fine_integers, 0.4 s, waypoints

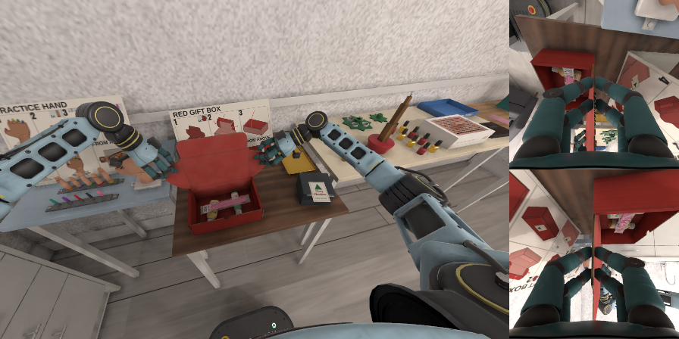R 570 -156 173, 11 82 -56, -99 12 -2, 0, tips 19 -8 131, 19 6 130, -19 5 131, -19 -8 131. L 571 150 187, 5 -34 -94, 99 10 2, 0, tips 19 7 130, 19 -7 130, -19 -6 130, -19 8 130. Base. Head -15 46. Camera 133 -21 587, 67 -18 -72, -26 -97 0
57044,-15649,17346,-15210,16931,7836,0,1863,-762,13053,1857,610,13015,-1857,538,13118,-1857,-820,13079,57098,14978,18688,19149,21151,-3178,0,1858,667,13034,1857,-703,13009,-1857,-627,13022,-1857,756,13049,0,0,0,-2580,7977

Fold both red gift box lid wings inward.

55681,-15309,17278,-11854,18832,6129,0,1864,277,12580,1857,-895,12187,-1857,-1288,12148,-1857,786,12298,55655,14637,18695,15122,23800,-2603,25,1858,-418,12516,1857,882,12213,-1857,946,12160,-1857,-829,12254,3,2,1,-2574,7981
